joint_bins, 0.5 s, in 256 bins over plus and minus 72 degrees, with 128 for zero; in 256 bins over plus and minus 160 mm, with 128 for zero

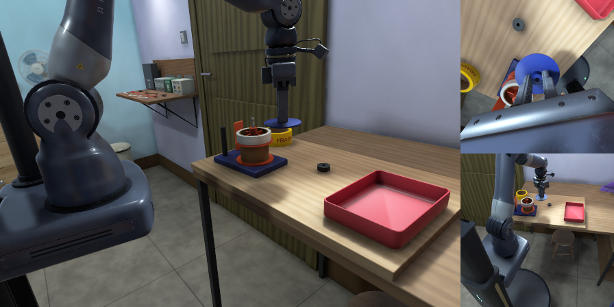R joints 6 30 87 0 62 -158, 500 -48 979, 0 0 -100, -47 -88 0, 22. Torso joints 500. Base. Camera 118 -603 1134, 37 86 -34, 90 -42 -8

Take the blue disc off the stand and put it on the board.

134 149 132 128 103 122 0 128 128 128 128
